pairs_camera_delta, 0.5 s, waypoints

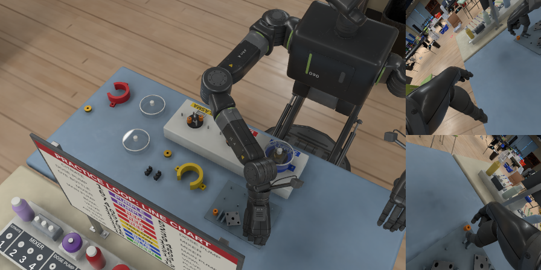R 169 299 1205, 0 58 81, -3 81 -58, 13, tips 15 27 124, 15 67 125, 7 44 74, -10 41 66, -22 39 59. L 515 198 1116, 0 58 81, 53 -69 50, 96, tips 15 12 123, 21 -106 124, 4 -106 125, -13 -107 122, -28 -104 102. Base. Camera 1200, 0 -59 -81

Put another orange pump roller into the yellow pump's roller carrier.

R: position x=+1 y=+17 z=+17 rotation rx=-0.1 ry=-0.1 rz=+0.0 grip=+1 thumb thumb_x=+0 thumb_y=+0 thumb_z=+0 index index_x=+0 index_y=-1 index_z=+0 middle middle_x=+0 middle_y=+0 middle_z=+0 ring ring_x=+0 ring_y=+0 ring_z=+0 little little_x=+0 little_y=+0 little_z=+0 | L: position x=+0 y=+0 z=+0 | base forward=+0 left=+0 turn_left=+0.0
